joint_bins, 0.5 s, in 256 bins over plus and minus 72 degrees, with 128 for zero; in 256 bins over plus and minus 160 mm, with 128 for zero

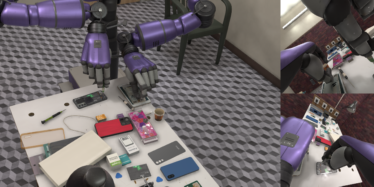R joints 90 52 -95 137 44 -97 109, 622 -307 103, 3 2 -100, 91 -42 2, 0, tips 28 73 217, 42 90 220, 10 87 218, -18 75 98, -39 73 89. L joints 78 1 -106 99 -4 -94 105, 764 -168 59, 62 -6 -78, -78 7 -62, 12, tips 29 -54 196, 30 -110 198, 11 -76 130, -17 -70 116, -37 -69 104. Torso joints 398. Camera 1810 -852 1126, -65 42 -64, 48 87 8

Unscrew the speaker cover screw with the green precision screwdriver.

127 128 127 128 127 129 128 0 128 128 128 128 128 128 128 128 128 128 128 128 128 128 128 128 128 128 128 128 128 128 18 128 128 128 128 128 128 128 128 128 128 128 128 128 128 128 128
